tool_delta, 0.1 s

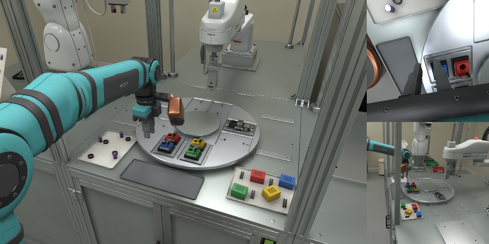R -119 535 771, 0 100 0, 37 0 93, 22. Base. Camera 647, 0 54 84, 100 0 0

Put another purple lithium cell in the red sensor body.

R575462526500500499506 B500500500
